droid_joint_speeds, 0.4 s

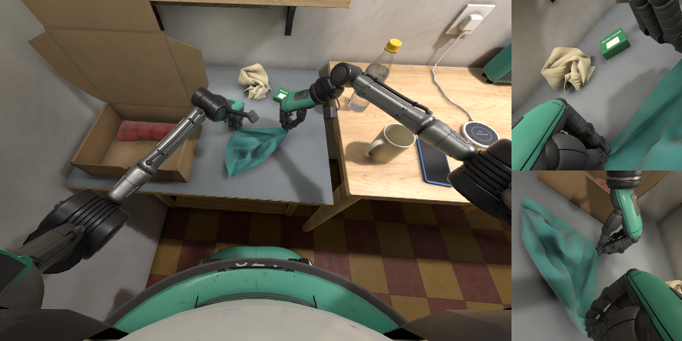R joints 57 36 -60 77 86 -59 -50, 548 -107 44, 0 0 -100, 26 96 0, 0, tips 16 42 122, 20 55 126, 5 40 122, -13 47 121, -28 49 109. L joints 36 19 -41 88 18 -63 23, 569 64 17, 1 0 -100, -95 30 -1, 0, tips 13 -43 125, 23 -48 125, 5 -50 125, -13 -47 122, -28 -49 110. Torso joints 233. Base. Head 0 55. Camera 128 0 543, 46 0 -89, 0 -100 0

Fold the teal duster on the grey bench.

[0.00, 0.00, 0.00, 0.00, 0.00, 0.00, 0.00, 1.00, 0.000, 0.000, 0.000, 0.000, 0.000, 0.000, 0.000, 0.000, 0.000, 0.000, 0.000, 0.000, 0.000, 0.000, 0.000, 0.00, 0.01, 0.01, 0.04, 0.01, -0.04, 0.00, 1.00, 0.000, 0.000, 0.000, 0.000, 0.000, 0.000, 0.000, 0.000, 0.000, 0.000, 0.000, 0.000, 0.000, 0.000, 0.000, 0.000, 0.000, 0.000, 0.000, 0.00, 0.00]
